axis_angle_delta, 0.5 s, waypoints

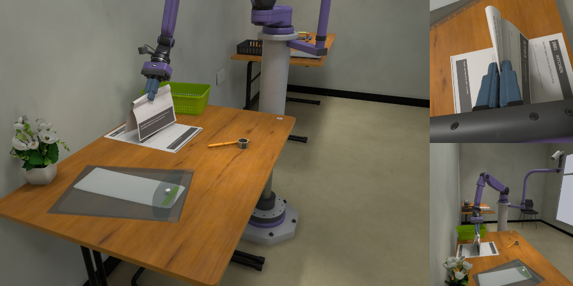R 564 83 144, 46 45 -76, 67 -74 -3, 6. Camera 775 1186 526, -34 -82 -46, -92 39 0

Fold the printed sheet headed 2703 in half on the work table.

position: -5.6 11.3 0.7; rotation: 0.66 0.69 0.30 17.8; gripper: 0.5
